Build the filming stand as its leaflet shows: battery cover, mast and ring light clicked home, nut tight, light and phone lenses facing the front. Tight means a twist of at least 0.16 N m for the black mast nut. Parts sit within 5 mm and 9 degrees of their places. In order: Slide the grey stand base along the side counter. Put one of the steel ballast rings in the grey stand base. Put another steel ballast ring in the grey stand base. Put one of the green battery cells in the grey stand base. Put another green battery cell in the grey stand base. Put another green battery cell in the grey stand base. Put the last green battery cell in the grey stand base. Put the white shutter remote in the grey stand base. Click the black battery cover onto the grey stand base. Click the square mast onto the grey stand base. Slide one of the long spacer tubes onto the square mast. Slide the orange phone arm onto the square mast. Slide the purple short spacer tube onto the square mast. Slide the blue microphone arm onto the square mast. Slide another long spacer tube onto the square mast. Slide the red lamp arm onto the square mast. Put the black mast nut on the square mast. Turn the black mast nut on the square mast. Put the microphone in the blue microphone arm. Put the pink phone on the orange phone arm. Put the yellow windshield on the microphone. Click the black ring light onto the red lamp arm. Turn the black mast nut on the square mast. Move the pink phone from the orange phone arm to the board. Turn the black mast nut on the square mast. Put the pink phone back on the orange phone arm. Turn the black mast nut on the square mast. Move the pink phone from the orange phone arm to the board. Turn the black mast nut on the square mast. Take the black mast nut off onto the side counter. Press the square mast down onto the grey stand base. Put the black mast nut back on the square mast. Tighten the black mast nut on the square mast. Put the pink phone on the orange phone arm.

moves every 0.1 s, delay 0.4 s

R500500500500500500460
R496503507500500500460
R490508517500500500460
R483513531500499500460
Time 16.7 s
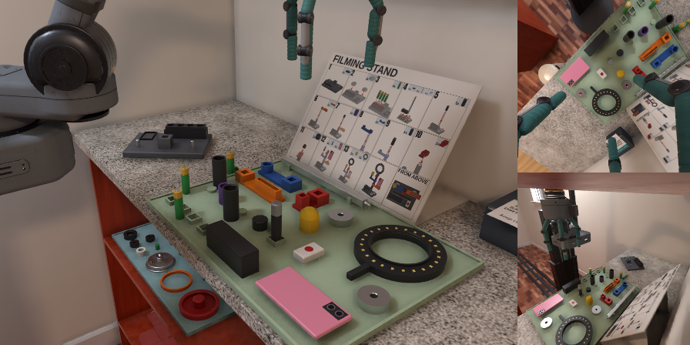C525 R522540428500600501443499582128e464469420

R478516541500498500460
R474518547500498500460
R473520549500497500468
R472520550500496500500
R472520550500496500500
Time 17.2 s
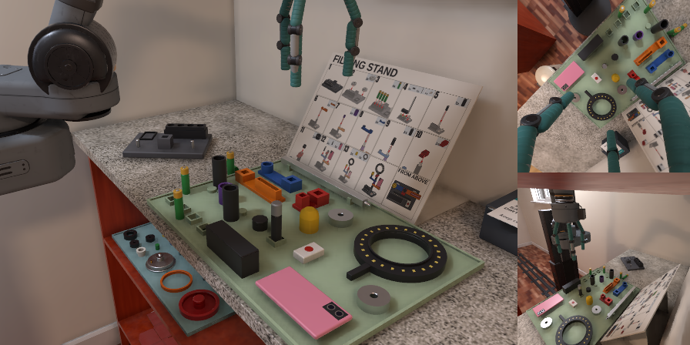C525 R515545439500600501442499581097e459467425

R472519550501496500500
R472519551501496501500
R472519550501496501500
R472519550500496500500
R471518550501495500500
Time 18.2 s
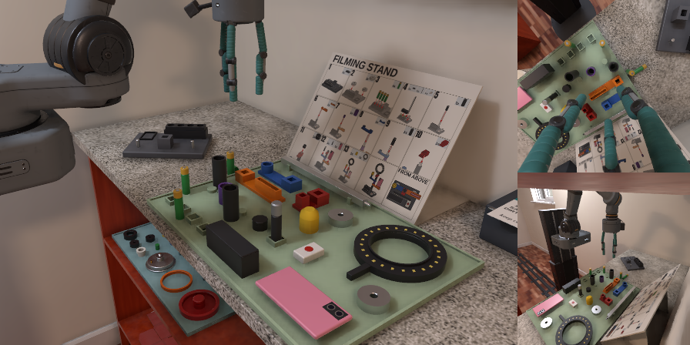C525 R483568496500600500430500571065e451467454

R472518550501496500500
R472518551501496500500
R472518551501495500500
R472519550501495500500
R473520550501496500500
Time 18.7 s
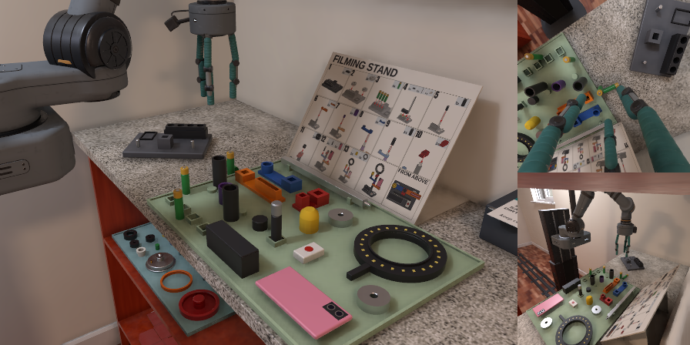C525 R470577520499600499425500566065e447473476

R474520550501497500500
R474522549501497499500
R474524548502497499500
R477527544502497500500
R481530538501498500500
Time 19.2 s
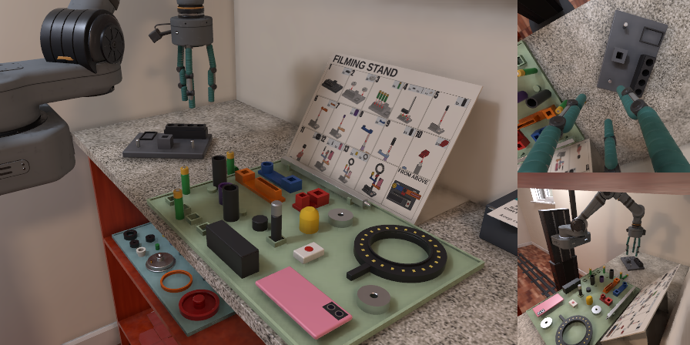C525 R454587548499600499420500560065e440485500

R487529527
R494525515
R500516506
R502506501502499500500
hold
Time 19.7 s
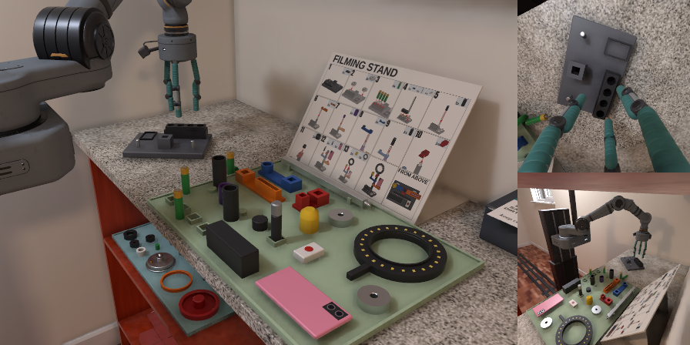C525 R442602569499600498417501556065e432502519

hold
hold
R501503499
R502507498
R502516499500501500500
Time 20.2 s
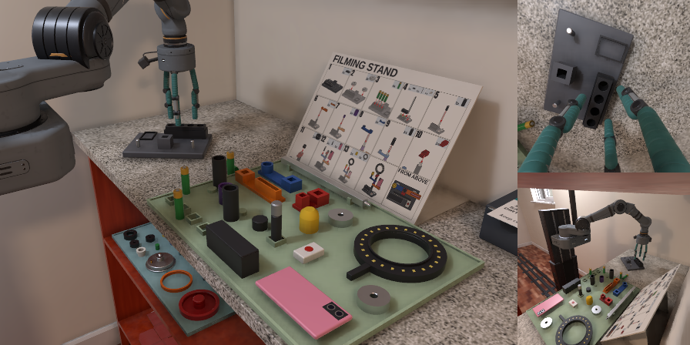C525 R442607570499600500417500556065e432505520

R500523500
R500520500
R500511500500500500478
hold
R500501500
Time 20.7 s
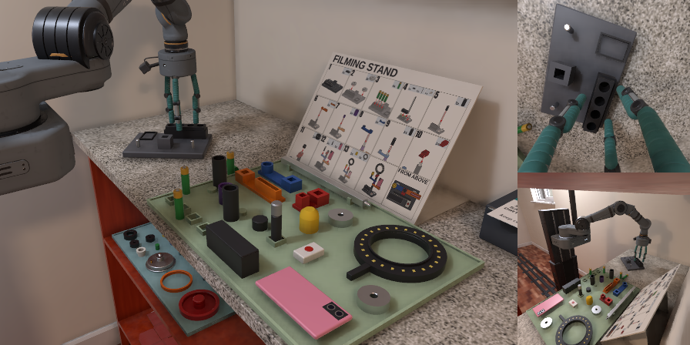C525 R442614570499600499418500557065e433508521

hold
hold
hold
hold
hold
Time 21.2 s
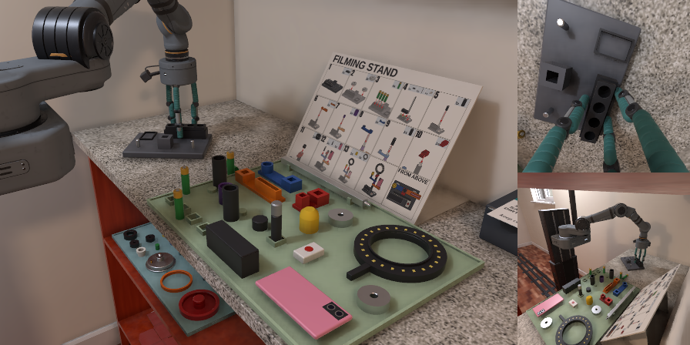C525 R442616570499600500417500556052e433510522

R500500500500499500500
R497500501500495500500
R494499502500490500500
R490499502500483500500
R487499503501479500500
R485499502500476500500
R483499502500475501500
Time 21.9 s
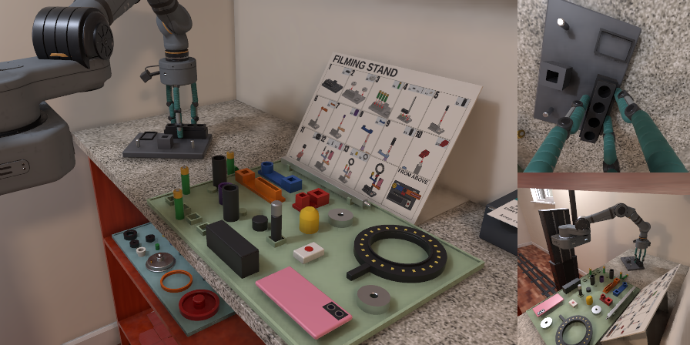C525 R442616570499600500417500555051e433510522

R482499501500473501500
R481499500500471500500
R481499498499470500500
R482499497500470501500e494500497
R481499496500469501500
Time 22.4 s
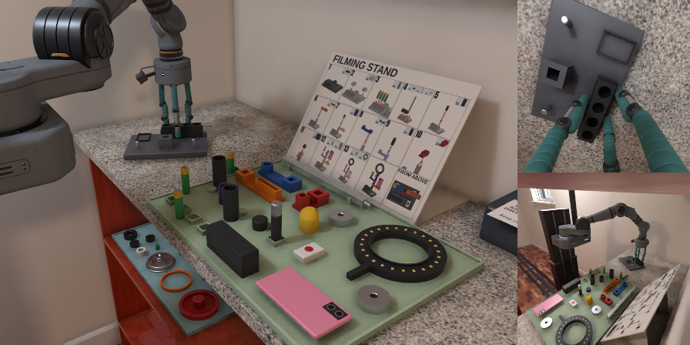C525 R437616571500600500405500530054e429510522

R482499494500470501500
R481499493500470501500
R481499493500470501500
R483499491499470501500
R484499490499471501500
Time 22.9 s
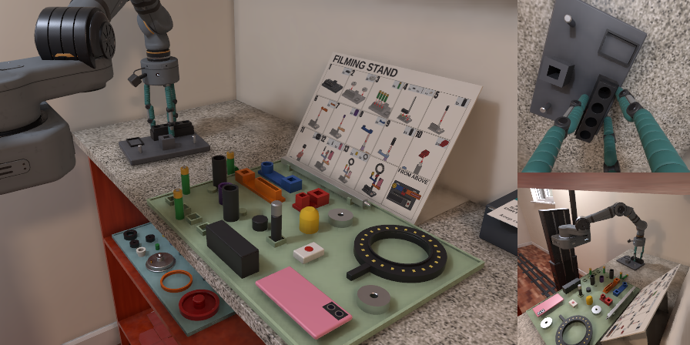C525 R429616570500600500401500486057e425509521

R485499490499471501500
R486499489499471500500
R487499488500471500500
R488499487500472500500
R490499487499473500500
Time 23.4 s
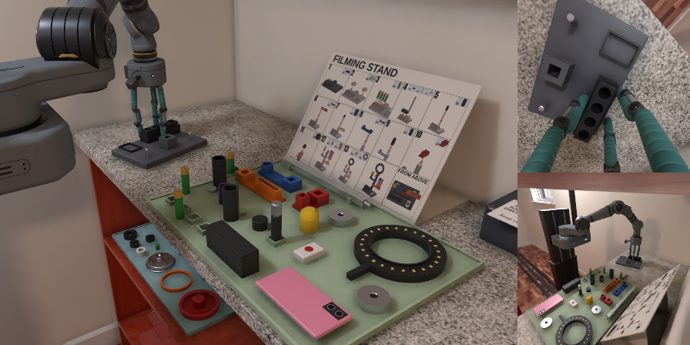C525 R421616566500600500416500445058e421506519

R492499487499474501500
R494498488499476500500
R494498489499477500500
R495499489499478501500
R496499490500480501500
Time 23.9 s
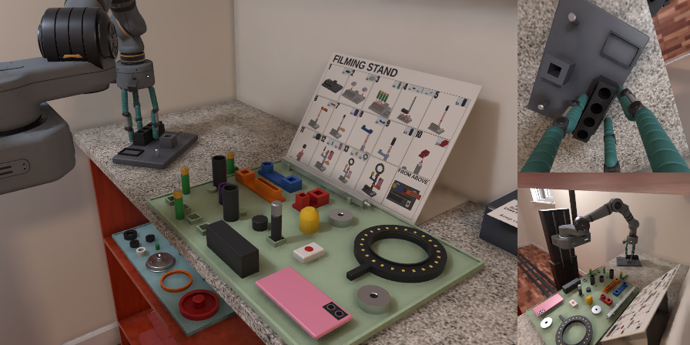C525 R415616560500600500445500417059e418502516

R497499490499481501500
R497499492499484500500
R498500496
R500500500499496501500
hold
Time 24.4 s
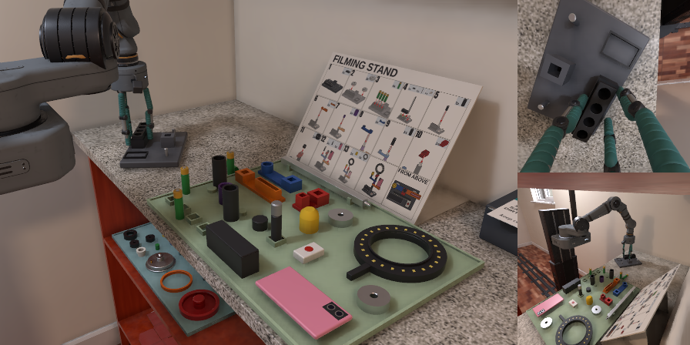C525 R412616555500600501472501404060e417500513

hold
R500501501500497500517
hold
hold
hold
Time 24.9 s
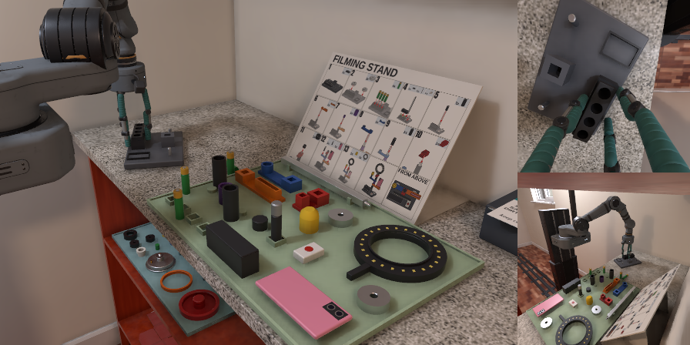C525 R411616554500600500479500402059e417500513

hold
hold
R500498500
R501489501
R503479501
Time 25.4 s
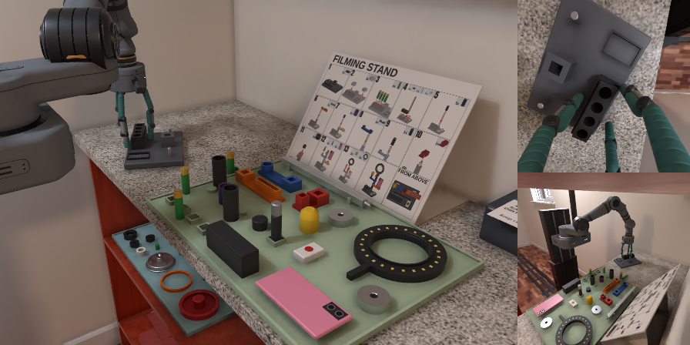C525 R411616554500600500481500402076e416500514

R506472502
R511470504
R519473507
R527479509499500500486
R536486508
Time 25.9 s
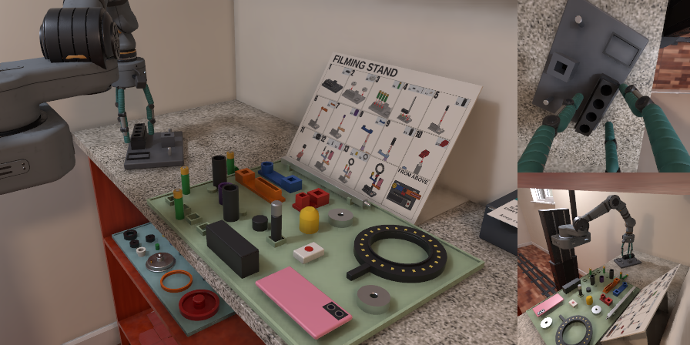C525 R412610555500600500481500402076e418495511

R542491503500501500500
R548494489500503500500
R552495473500504500500
R551496462500505500500
R546497456500506500500
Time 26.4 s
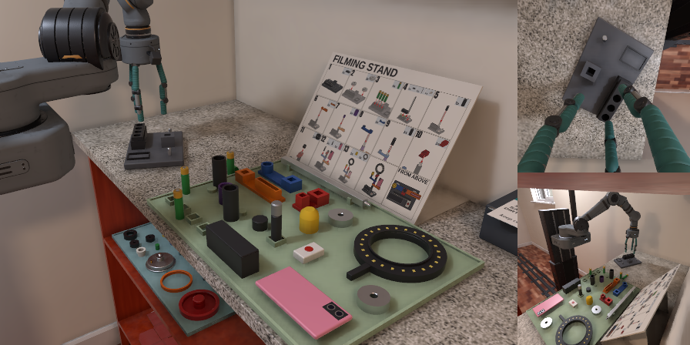C525 R428598558499600500481500402062e427492509

R542498454500506500500
R541499453500506500500
R542500452499507500500
R542500452499507500500
R542501452499508500500
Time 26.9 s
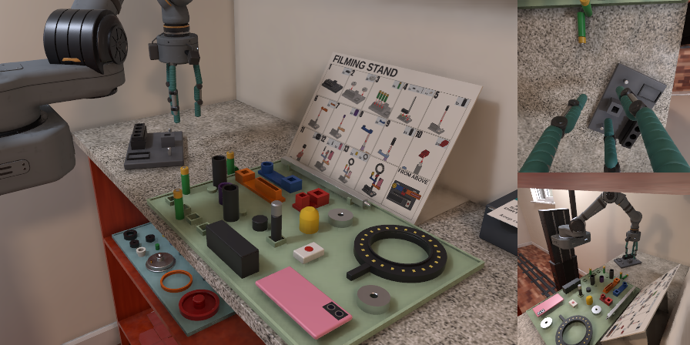C525 R452596541499600500473500404062e443485494

R541501452499508500500
R542502452499508499500
R542502453500508499500
R543503453500508500500
R544503454499507500500
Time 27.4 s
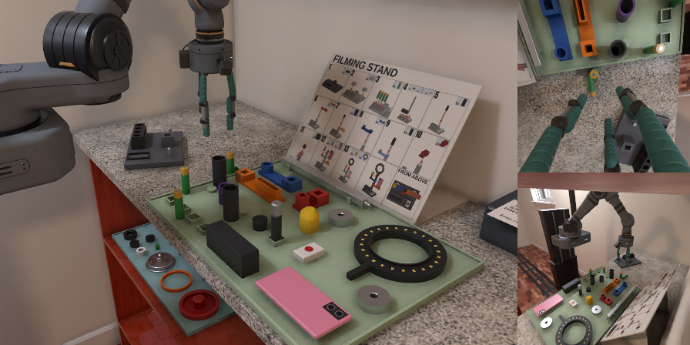C525 R475596515499600500460500408062e457481476

R545504455499507500500
R545504456499507500500
R546505456500507499500
R546506457500507499500
R547508458500507499500
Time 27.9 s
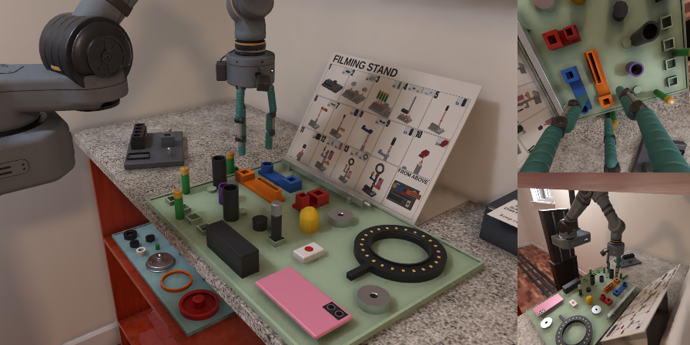C525 R498597490499600500448500415062e471481460

R548511460500506499500
R546515464499504499500
R540519470499503499500
R527521482500502499500
R514520492
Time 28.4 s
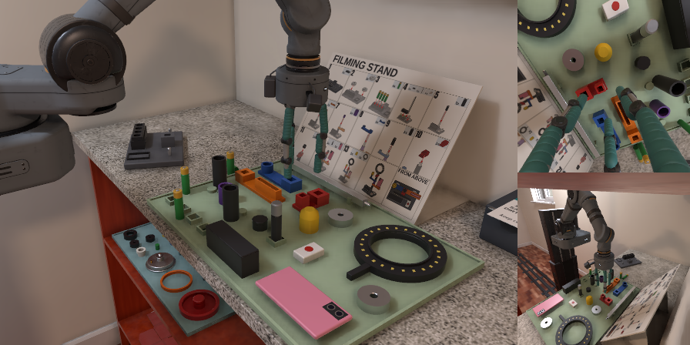C525 R523601466499600501437500422062e486489445

R505512498
hold
hold
hold
hold
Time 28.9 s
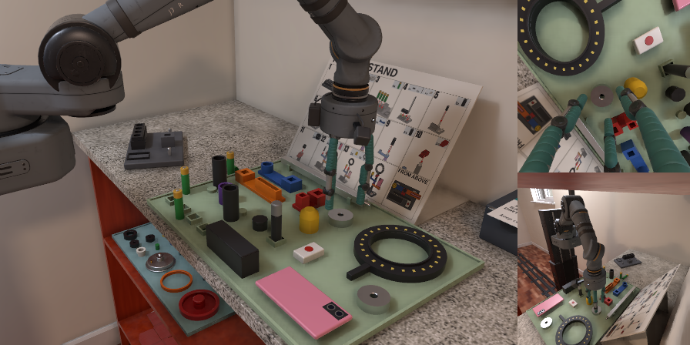C525 R538611455499600501434500425062e496501441

R500504501
R500509501
R500515501
R500518501
R500515500
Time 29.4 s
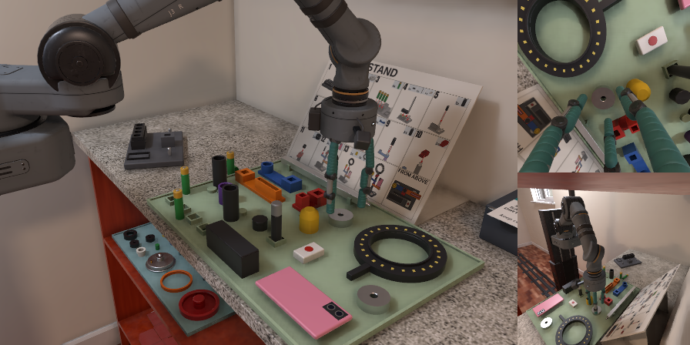C525 R538611455499600501434500425062e495501441

R500509500
R500504500500500499500
hold
hold
R500500500500500500479
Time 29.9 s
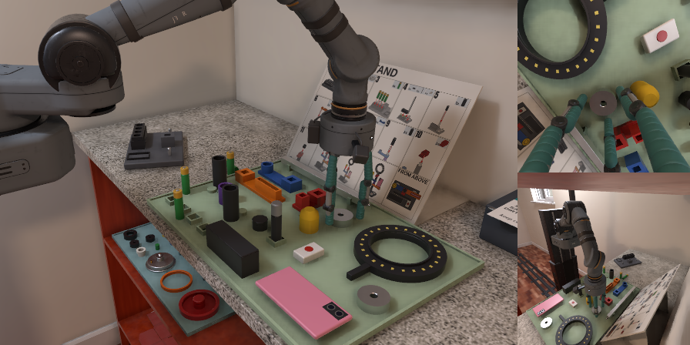C525 R538619455499600500434500425062e498505442

hold
hold
hold
R500500500
hold
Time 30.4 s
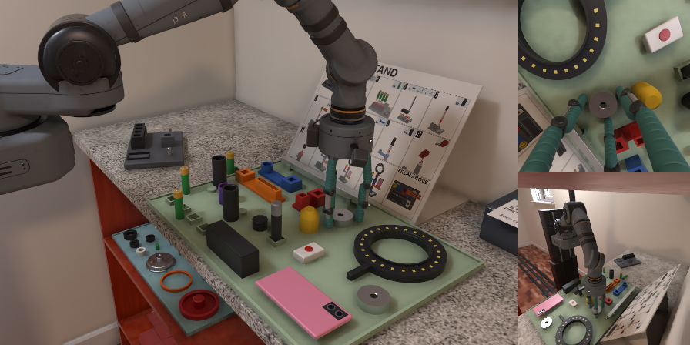C525 R538619455500600500434500425059e498505442

R500499500
R500496500
R500491500
R500485500
R500480500
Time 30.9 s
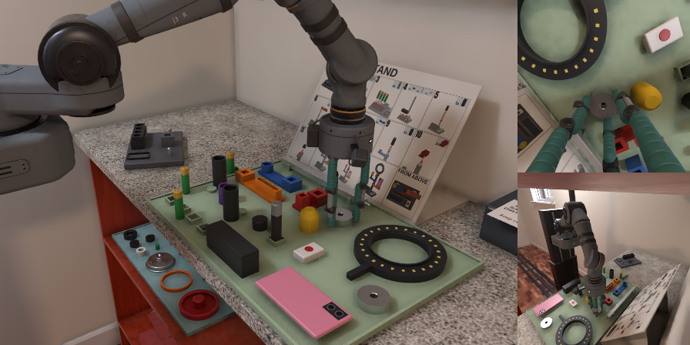C525 R538619455500600500434500425047e498505442

R500482499
R500487500
R500493500
hold
hold
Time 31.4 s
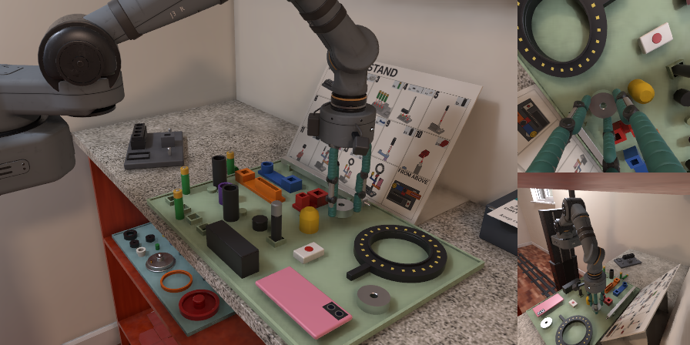C525 R538612455500600500434500425047e495501441

hold
R494490507
R486480516
R473477529
R463482539e476480520
R459487546
